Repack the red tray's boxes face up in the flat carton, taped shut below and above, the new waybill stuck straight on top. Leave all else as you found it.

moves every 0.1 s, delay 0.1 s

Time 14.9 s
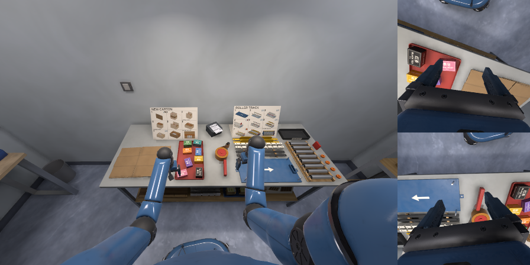C546 R567686352500600500401500484094e552652278 L452699345500600500401500484094e444650266

hold
B501503500
B503509500
L499500500 B506518500
B509527499
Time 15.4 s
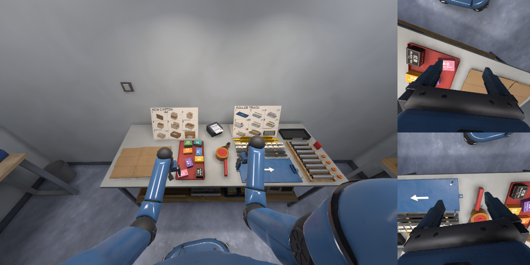C546 R566686352500600500401500484094e551652278 L451699345500600500401500484094e443650266

B512536499
B514544500
B516550500
B518555499
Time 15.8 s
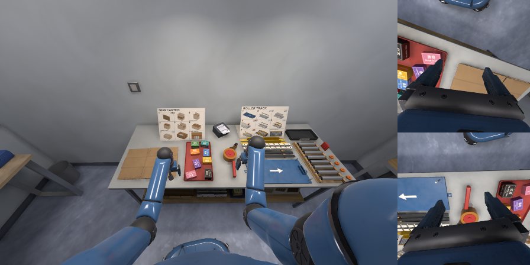C546 R567686352500600500401500484094e554652277 L452699345500600500401500484094e446650266

B520559499
B520562499
B521564499
B521564499
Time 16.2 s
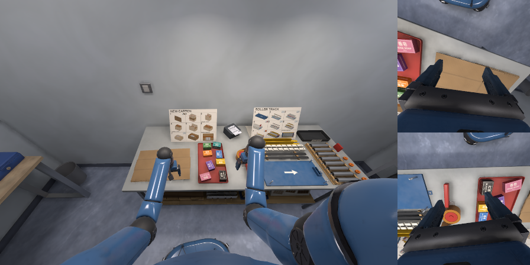C546 R567686352500600500401500484094e555652277 L452699345500600500401500484094e447650265

B521563499
B520561499
B519557499
B517552499
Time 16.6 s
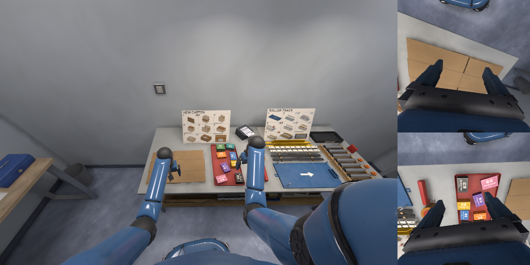C546 R568686352500600500401500484094e556652277 L452699345500600500401500484094e448650265

B515547499
B513539500
B510531500
B507523500
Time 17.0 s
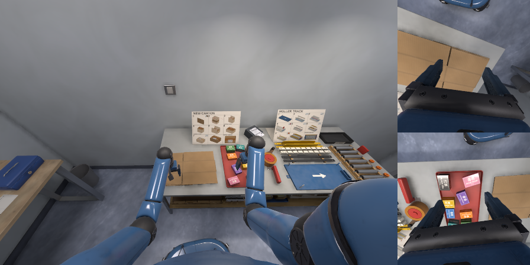C546 R568686352500600500401500484094e555652277 L453699345500600500401500484094e446650266

R503500499 B505514499
hold
hold
hold
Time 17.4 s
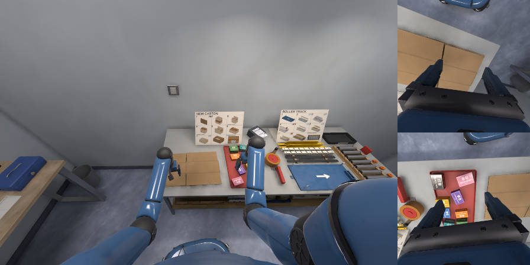C546 R568686352500600500401500484094e553652277 L452699345500600500401500484094e445650266

hold
hold
hold
R498500500 L498501500
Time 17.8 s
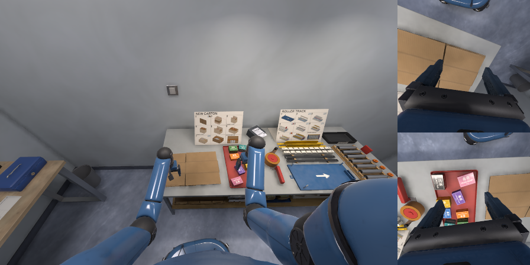C546 R567686352500600500401500484094e552652278 L452699345500600500401500484094e443650266

R500505500e500505500 L500505500e500505500
R502511500e500512500 L502511500e500512500
R502514500e500515500 L502513500e500515500
R500509500e500510500 L500508500e500510500
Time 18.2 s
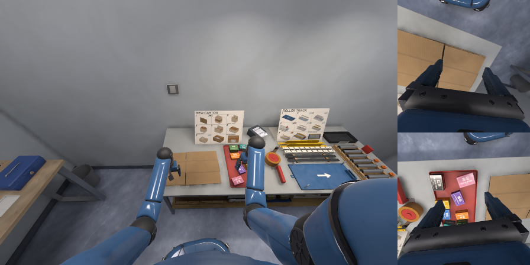C546 R567686352500600500401500484094e552651278 L452700345500600500401500484094e443649266

L499503500
hold
hold
hold
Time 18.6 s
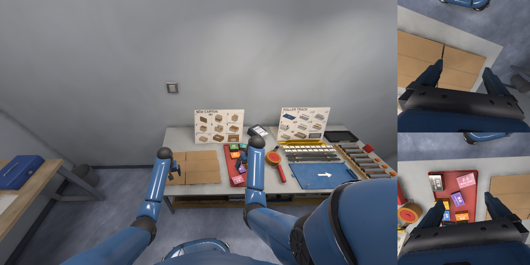C546 R567686352500600500401500484094e552652278 L452699345500600500401500484094e444650266

hold
R490508507502501500460 L496503507502501500460
R476517514504502501460 L490508515504502500460
R464525520506503501460 L484513523506503501460
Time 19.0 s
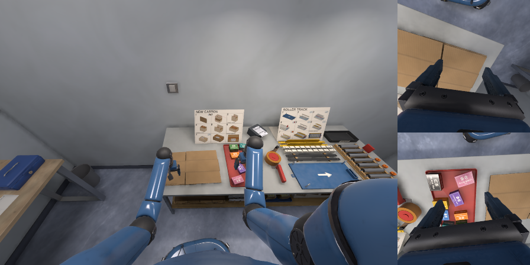C546 R564688354500600502401500485094e551652278 L450700347500600502401500485094e443649267

R457529525508504500500 L479516528508504501500
R453532527509504501460 L477517531510504501460
R453532526510504501460 L477517533510504501460
R455531525510504501460 L480516530509504501460
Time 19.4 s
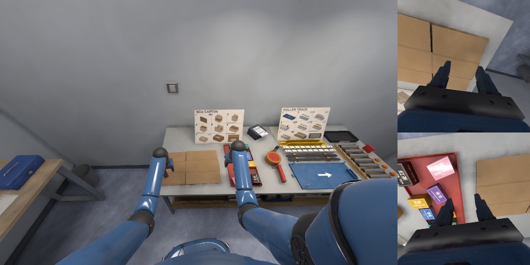C546 R545701365499599513400501490043e547652278 L442708360499599514400501490053e441647271

R458529524509503502465 L482513527508504501460
R465523521507503502500 L485511522507503501469
R473517515505502501500 L489508516505502501500
R485509508503501500500 L494504508503501501500
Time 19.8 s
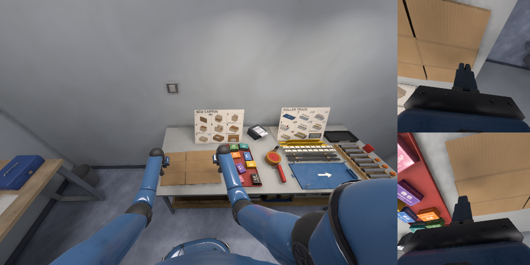C546 R529713374499597524400500495000e542651281 L435714370499597524400500495000e438644277

L498501502
R500499500 L500500500501500500500
R501499500501500501500 L501499499
hold
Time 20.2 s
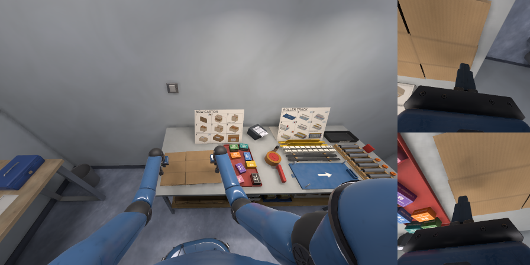C546 R526714376499597525400500496000e540650283 L434714372499597526400500496000e438643278

hold
R501519502 L502520503
R503537503 L503538505
R502537502 L502538504
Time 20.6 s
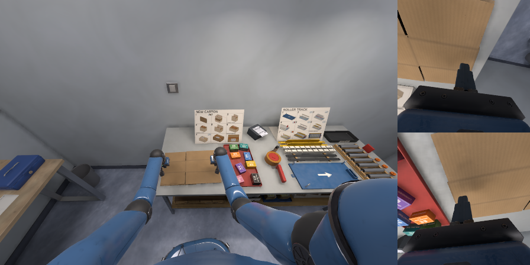C546 R527720377499597526400500496000e540650283 L434720373499597526400500496000e438643280

R501529501 L501529502
R500520500 L500519500
R500511498 L500511498
R499513489 L499512491
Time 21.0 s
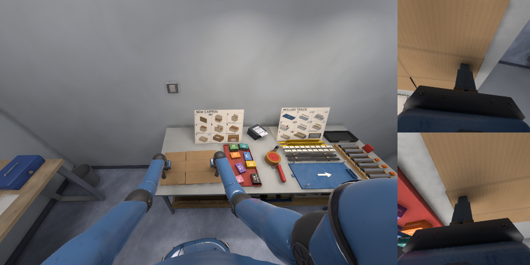C546 R527729379499596527400500496000e540648288 L435730375499596527400500496000e438637289

R499514480498501499500 L499511483498501500500
R499515472497502499500 L499510477
R499515468 L499510474498501499500
R499515465 L499510472498501499500
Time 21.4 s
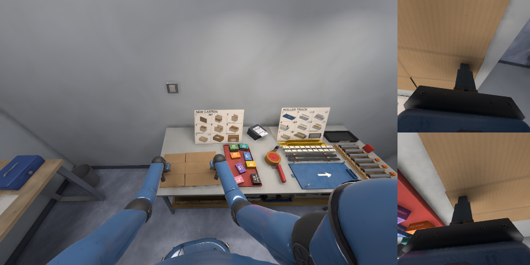C546 R526729372500596529400500498000e540651281 L434730369499596528400500497000e438642281

R499515467497501500500 L499510473498501500500
R499514469 L499510476497501500500
R500514473496501500500 L499511478497501500500
R500515481 L500510485
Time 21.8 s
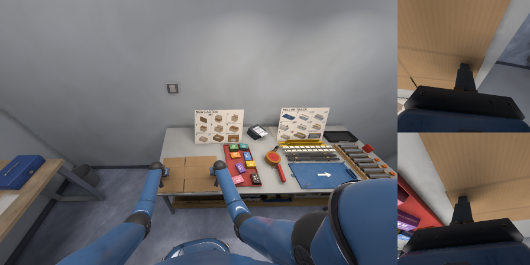C546 R526729363500596530400500499000e542654271 L433730361500596528400500499000e438648271

R501513488 L500508490
R501503491 L501498493
R504492492494500501500 L498488495496500500500
R518488498488500504500 L482487499489500500500
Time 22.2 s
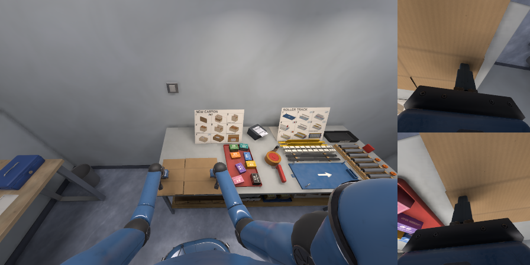C546 R526729357500596526400500499000e542655266 L433729357500597526400500499000e438650265

R533491500480499507500 L466492500480500500500
R535496501479499508500 L464497500478500499500
R521498502487499505500 L479498501487500500500
hold
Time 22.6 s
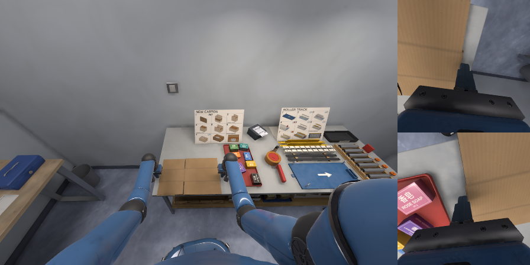C546 R538725358490599502400490499000e545652277 L421726357500600502400500499000e433642279

hold
L500498497500500500500
hold
hold
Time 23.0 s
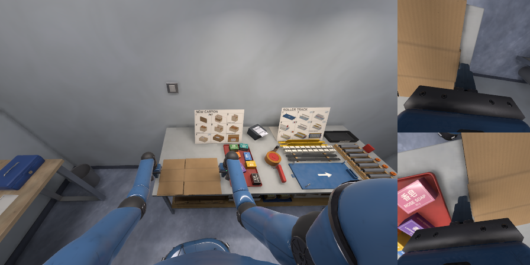C546 R539725358490599500401490499000e546652280 L421725357500600500400500499000e432641282

hold
hold
R501501501 L501501501
L501500501
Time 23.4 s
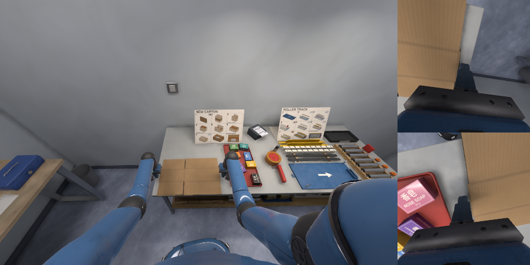C546 R539725357490599500401490499000e546652278 L421726356500600500400500499000e432641281

hold
R500500500
L500500500
hold
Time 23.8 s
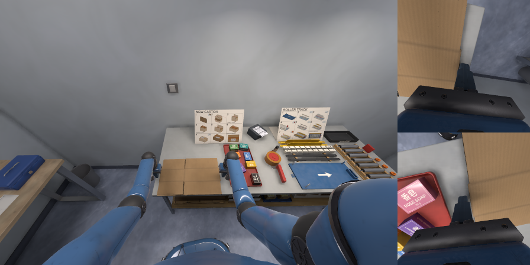C546 R539726358490599500401490499000e546651280 L421726357500600500400500499000e432640283

R499507499 L499507500
R497517498500501500500 L497517500
R496519498 L497519500500501500500
R497513499 L500514500
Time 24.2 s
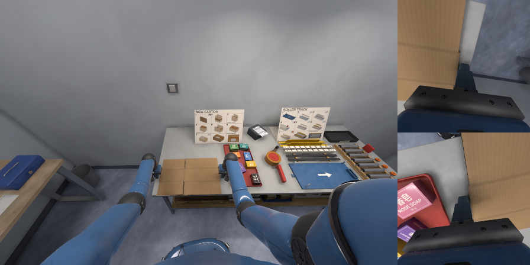C546 R538730357490599500401490500000e545651280 L420731357500600500400500499000e431638285

R497506500 L502508500
R495501500 L504503500
R490497500 L504502500
R486496500500500499500
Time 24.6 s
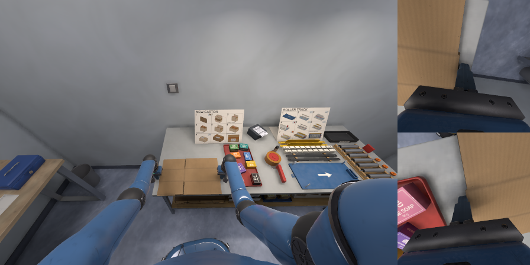C546 R536733358490599500401490500000e545651281 L421733358500600500400500500000e431636289

R484494501
R481491501500500500500
R482489500500500500500
R487489500500500500500
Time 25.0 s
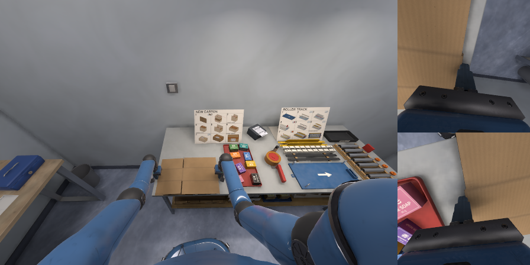C546 R532730357494600500400494500000e543651280 L418733358497600500400497499000e430636288

R491487500500500501500
R494485500500500501500
R494482500500500501500
R493479500500500500500
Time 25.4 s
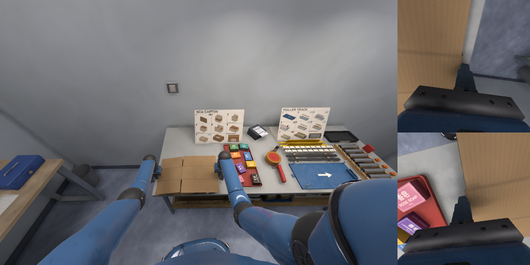C546 R532723357498600500400498500000e543652279 L419733358497600500400497499000e431636289

R490475500500500499500 L509502498501500497500
R486471500500500498500 L508502498502500497500
R481469500500500497500 L507502498503500498500
R476468500500500496500 L506502498504500498500
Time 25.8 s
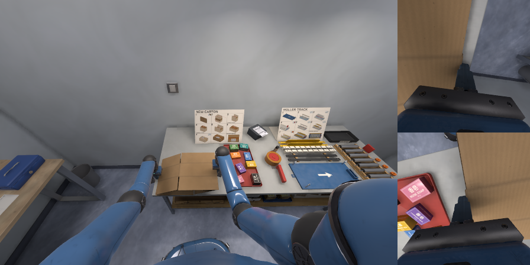C546 R529711357502600500400502500000e541652278 L420733358498600502400498499000e431637286

R470469500500500496500 L506502498505500494500
R465472500500501495500 L506501498505501487500
R461477500500501495500 L506501498505500483500
R458482501500500495500 L506501499505500483500
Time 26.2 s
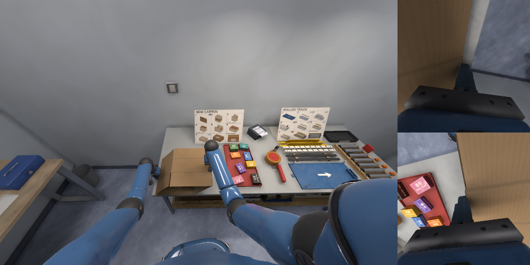C546 R516697358512599500401512500000e536650282 L420733358509599510400509499000e430641281

R459489501500500495500 L506501499505500484500
R462495500500500494500 L505501499504499485500
R474496500501500496500 L504502499502499489500
R489498501 L504502499501500495500
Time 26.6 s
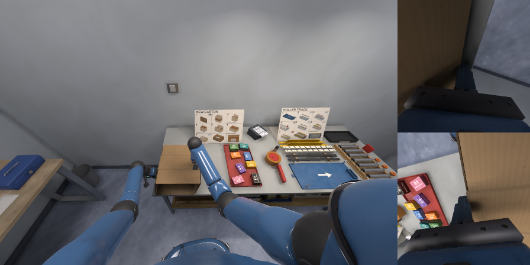C546 R500692357521598500402521499000e527646287 L421732358530594517405530499000e426642279

R515505501500501504500 L505503499498501504500
R543513501500500508500 L505505499495502514500
R558524501500500510500 L504505499493502520500
R557532501500500510500 L504505499493501521500
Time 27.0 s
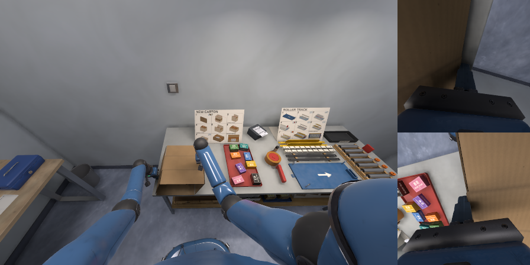C546 R511695357514599500401514500000e531648285 L421732358518598513402518500000e427642280

R549536501500500509500 L503504499494500515500
R539538500500500507500 L502504499494500506500
R525528499500500505500 L500503499495500501500
R510512499 L500503499498500499500
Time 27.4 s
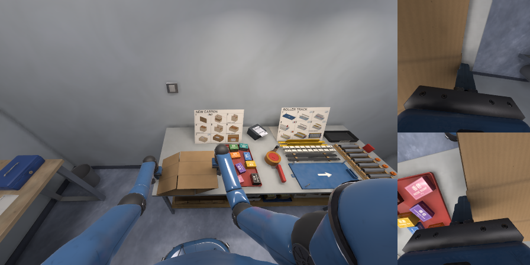C546 R530711357501600500400501500000e540652279 L421733358499600503400499500000e431639285

R502502501
hold
L500502499
hold
hold
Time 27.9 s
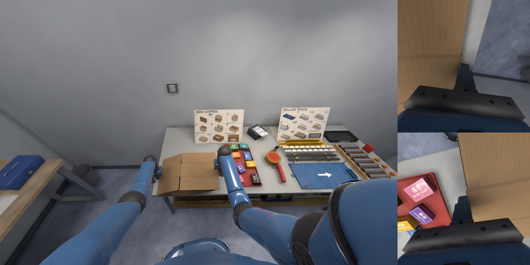C546 R532712357500600500400500500000e542652278 L421733357500600502400500500000e431638286

R499498500
hold
hold
R500499499500500500530 L500501499500500500519
R503490495501501500500 L497491495501501502500
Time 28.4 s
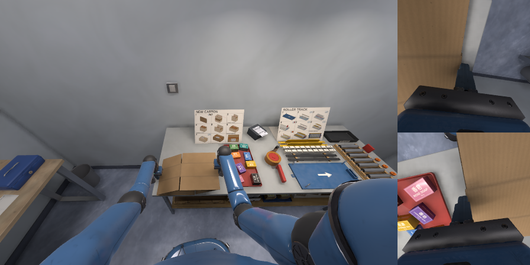C546 R531712357500600500400500500000e542652278 L421733357500600502400500500000e431638286

R506481491502502500500 L494479491503502504500
R502478486506504500540 L492473487505503508500
R492480479514507501540 L491472484508505515500
R483482474519510501531 L490472483511506520500
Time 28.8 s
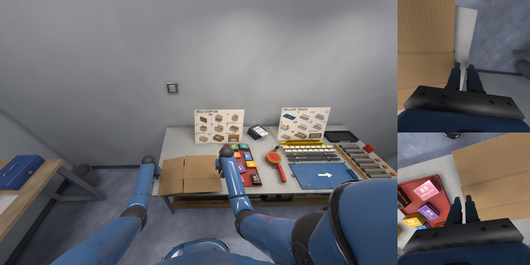C546 R532704352500600508400500504021e543654271 L418724353491599508400491503019e434645274

R476487467521510502500 L490471482514508524500
R471494462521508502500 L492472480515509526500
R470501458519505503500 L501475475515510527500
R471506457517502504500 L511478470516512526500
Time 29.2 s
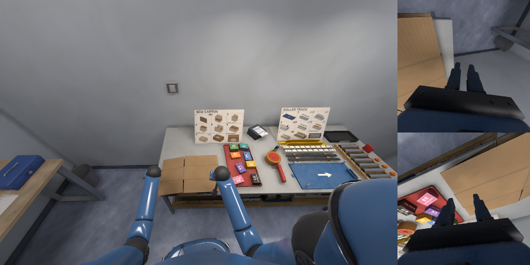C546 R521700338501593537402494517044e547657245 L415712345460586531411455509019e439655251

R473512463520502505500 L523484464515513523500
R476514471524502507500 L532491462513512520500
R482513482522501507500 L531497469510511515500
R488509493517501506500 L526501479508509511500
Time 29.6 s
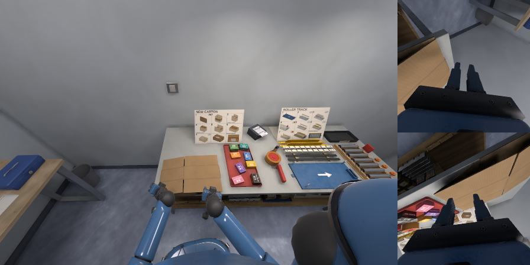C546 R510704324496576564403482516044e564653228 L426707330443562555432427512019e438657225

R491508499515501505500 L522503484507507509500
R492508500514501505500 L521504485506507509500
R493507500514501505500 L522507489506509509500
R495506501514502505500 L523510494507510509500
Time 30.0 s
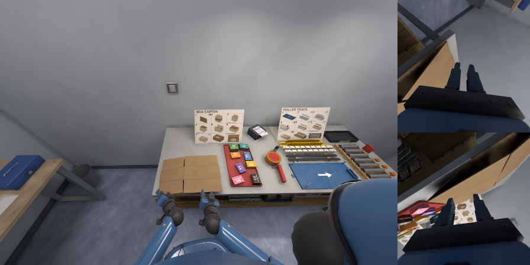C546 R507708322493559580405471513044e572651228 L436708322443547567445417511019e433656217

R496505501514502505500 L522512496508510509500
R496505502515502505500 L523512498508511509500
R495507504517503506500 L525517504510513511500
R495508506519503507500 L527524510511515512500
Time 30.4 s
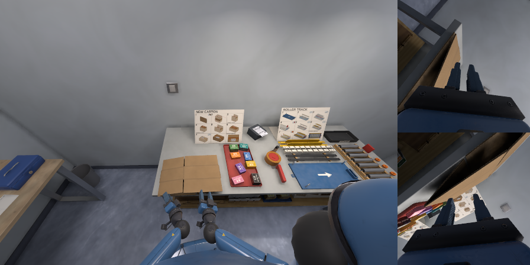C546 R504710323492539592408462508044e572652233 L446714321449530581459409508019e431656220

R495506505518502507500 L526525512510515511500
R496504504516502506500 L522521510509512509500
R497503502511502504500 L514513506505508506500
L505505502
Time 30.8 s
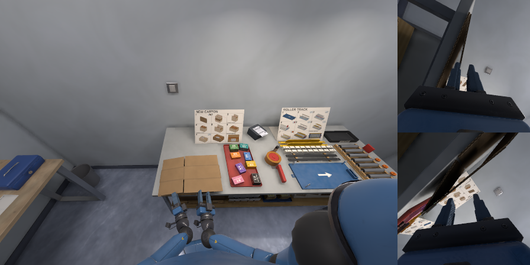C546 R503713325493514599412452500044e564655239 L457723325463509593475403500019e441657232

L500501499500501500500
L500500499
hold
hold
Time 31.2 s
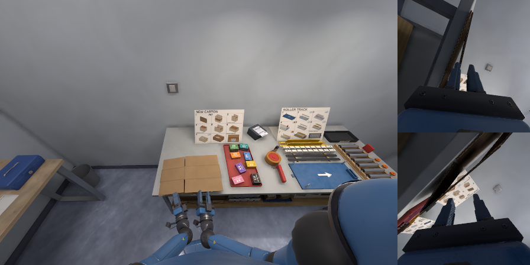C546 R502713325493512599412452500044e562655241 L457724326465508593476403500019e443657235

hold
hold
R501499500 L499499499
hold
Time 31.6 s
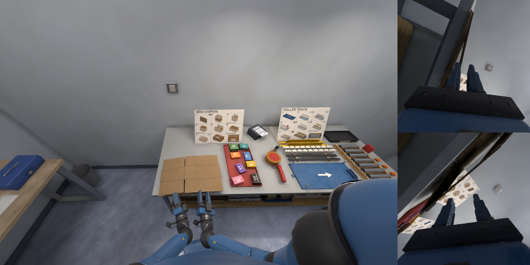C546 R502713325493512599412452500044e562655241 L457724326465509593476403500019e443657234

L500499499
hold
hold
R503500502500498500500 L504504506500498503494
R505500505500497500500 L506508513500496506500
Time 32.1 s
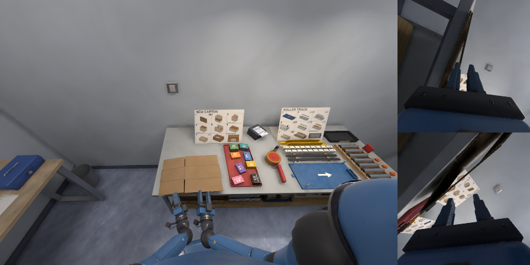C546 R503713325493512599412452500044e562655241 L457724326465509593476403500019e443657234

R507501506500498500500 L500506522500497505500
R507501506500498501500 L491503528
L488502529499499500500
R500500501500499500500 L489502525499499499487
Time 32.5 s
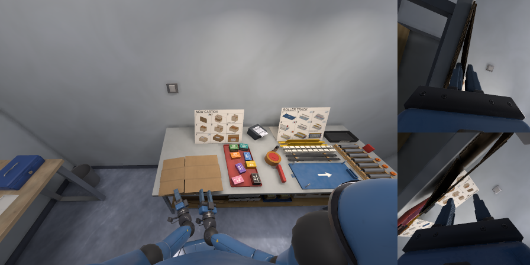C546 R505713327490512599413451497044e563655238 L456726334461506592482402499013e453654248

L493501514
L498501504500500500500
Le502499503
L500500500500500499500
